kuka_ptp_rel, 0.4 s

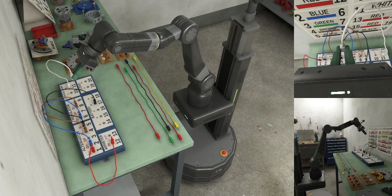R joints -11 30 38 -9 68 13, 743 38 334, 69 0 -72, -2 -100 -2, 11. Torso joints 275. Base. Camera 826 958 1146, -27 -62 -74, -91 42 -1

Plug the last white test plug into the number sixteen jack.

PTP_REL {A1 1.64, A2 -8.10, A3 24.33, A4 -0.51, A5 -17.50, A6 0.14}
GRIP(0.0)
